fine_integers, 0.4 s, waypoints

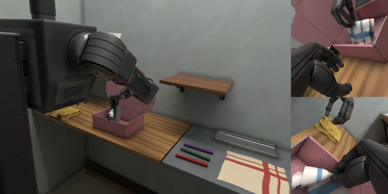R 537 142 122, 0 23 -97, 0 97 23, 0, tips 11 28 105, 17 38 104, 2 42 106, -11 39 102, -23 40 92. L 450 313 136, 14 -10 -98, -81 56 -17, 33, tips 13 -17 104, 18 -62 105, 3 -62 105, -11 -62 102, -23 -64 92. Base. Camera -299 -541 528, 84 46 -29, 50 -86 7
53725,14187,12196,14,-31181,-3569,0,1086,2774,10533,1728,3844,10422,218,4182,10557,-1078,3854,10236,-2281,3964,9206,45038,31255,13630,-14121,27072,-2384,3271,1273,-1667,10401,1769,-6215,10498,326,-6180,10511,-1066,-6178,10242,-2319,-6353,9181,0,0,0

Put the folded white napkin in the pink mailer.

53761,8453,7962,33,-31353,-2117,0,1488,5450,9473,1596,2634,9859,364,3482,10189,-1073,3866,10223,-2311,4000,9204,45037,31248,13633,-14120,27072,-2384,3259,1262,-1609,10400,1735,-6252,10514,323,-6174,10514,-1078,-6256,10277,-2387,-6341,9159,-7,-4,1
